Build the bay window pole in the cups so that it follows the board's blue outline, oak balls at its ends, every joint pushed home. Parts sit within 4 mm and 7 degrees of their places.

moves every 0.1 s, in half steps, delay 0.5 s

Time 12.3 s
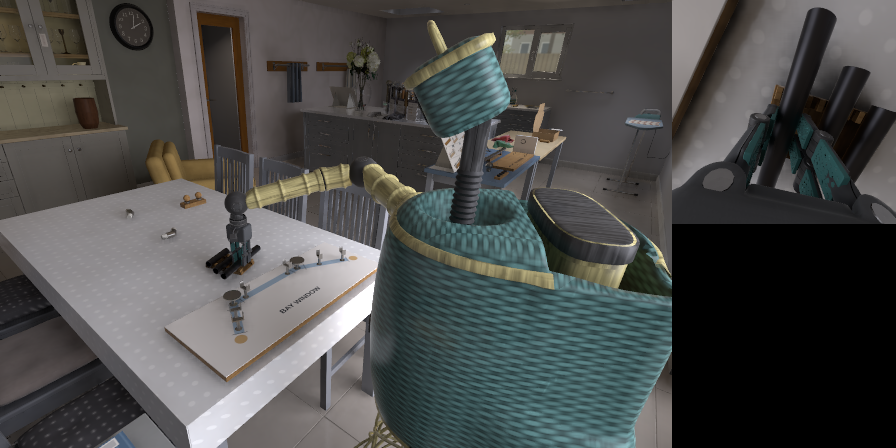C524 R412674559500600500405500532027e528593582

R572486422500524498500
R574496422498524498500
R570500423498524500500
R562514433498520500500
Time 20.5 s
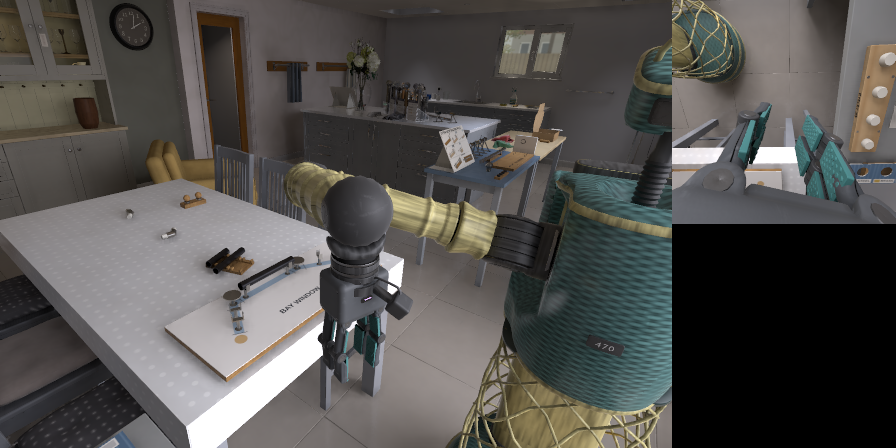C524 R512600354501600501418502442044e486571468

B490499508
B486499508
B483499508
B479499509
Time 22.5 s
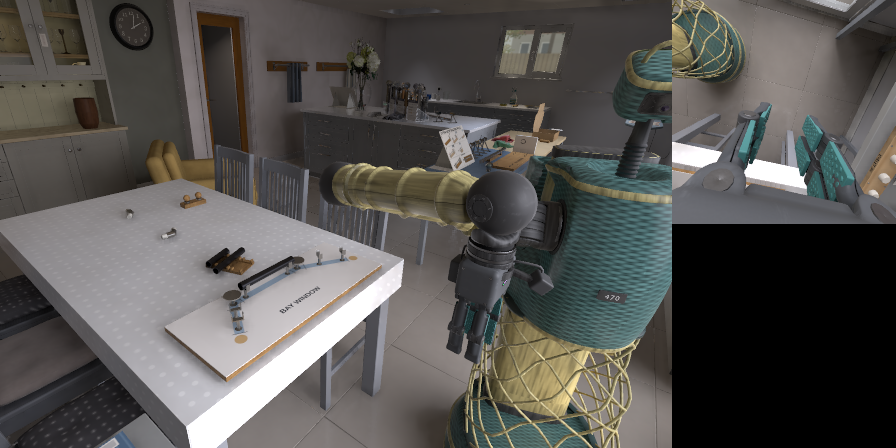C524 R566601370501600502438502422044e508571472

R502498500 B435498543
B433498545
B431498544
B430498545
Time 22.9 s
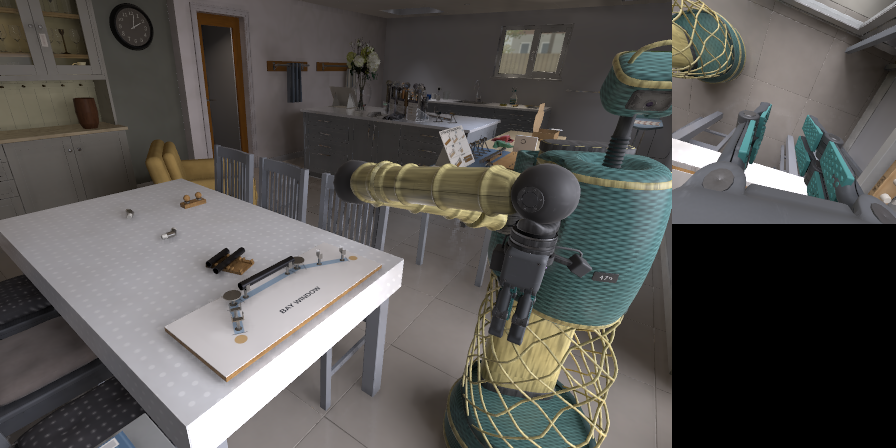C524 R584601380501600502446502416044e518571476

B429497547
B428497548
B427497547
B426497547
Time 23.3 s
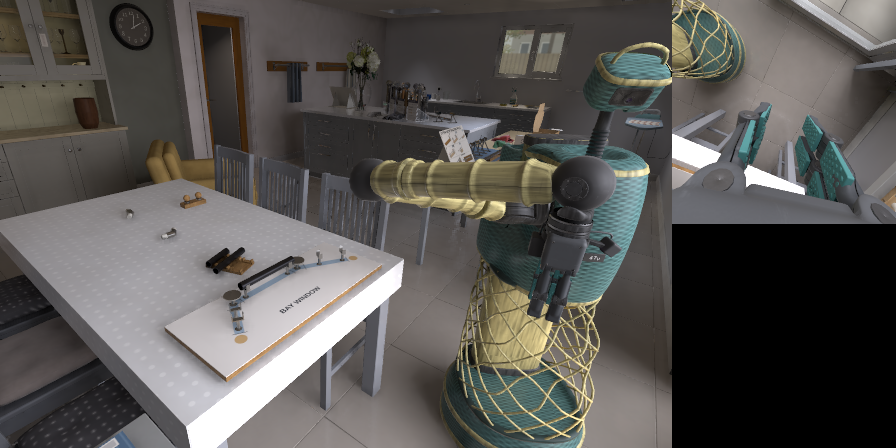C524 R606601396500600502457502410044e528571483

R500500502 B426497548
B425496548
B424496549
B424496547
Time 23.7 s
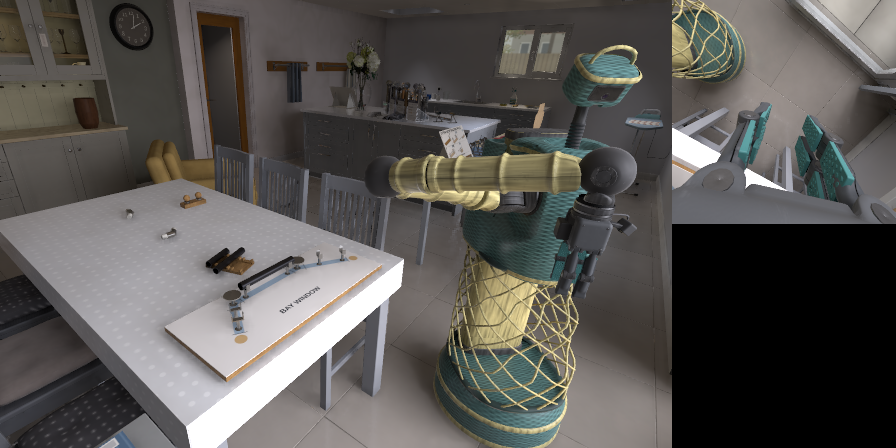C524 R630601419500600502473502404044e538571490

B424497546
B424497547
B425496549
B425496549
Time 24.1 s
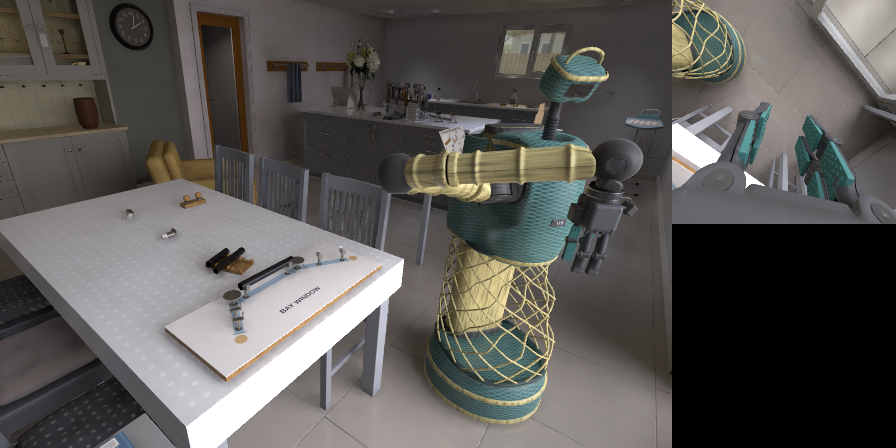C524 R648601440500600502486502401044e547571499

B426496546
B426496545
B427497544
B428497544
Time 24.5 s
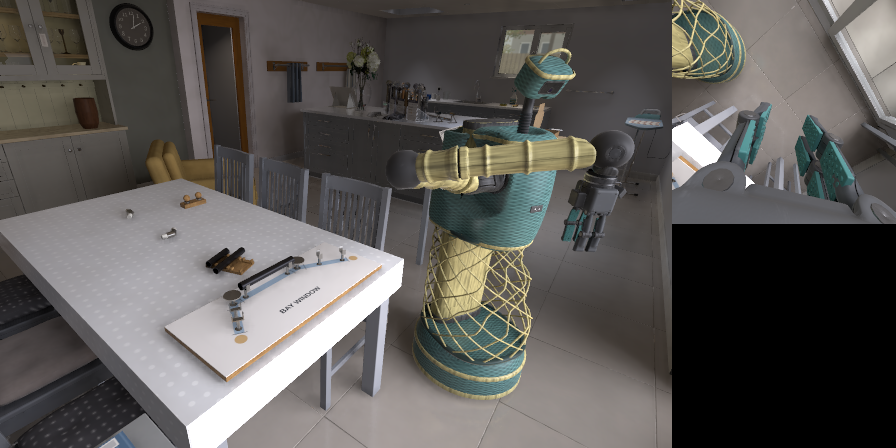C524 R662601467500600502501502400044e554571511

B429497545
B431497544
B432497543
B433497542
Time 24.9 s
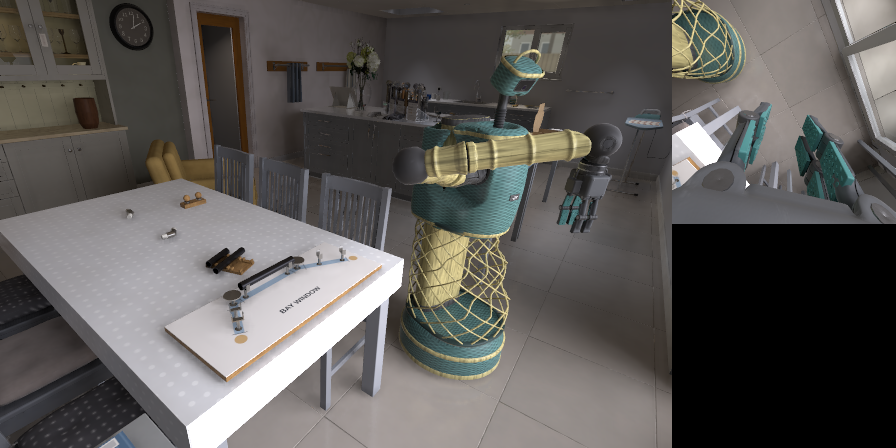C524 R673601495499600502515502401044e560571523

B435497541
B437497539
B439497537
B442497535
